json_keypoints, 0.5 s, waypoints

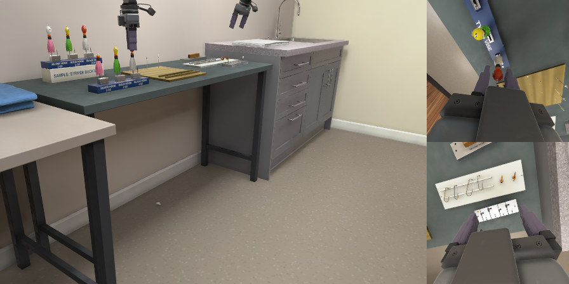R 256 -450 1043, 34 0 -94, 0 -100 0, 94. L 179 406 972, 0 0 -100, 87 -49 0, 34. Base. Camera -908 1319 1099, 56 -75 -35, -80 -60 3
{"right": {"points": [215.1, -450.5, 1155.3, 256.4, -393.5, 1042.6, 256.0, -507.5, 1042.4]}, "left": {"points": [179.9, 406.3, 1091.7, 203.0, 392.4, 971.7, 155.9, 419.3, 971.7]}, "base": [0.0, 0.0, 0.000]}

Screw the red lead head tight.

{"right": {"points": [215.0, -450.4, 1155.3, 256.3, -393.4, 1042.6, 256.0, -507.4, 1042.4]}, "left": {"points": [179.8, 406.5, 1091.6, 188.4, 400.9, 971.6, 170.8, 410.9, 971.6]}}
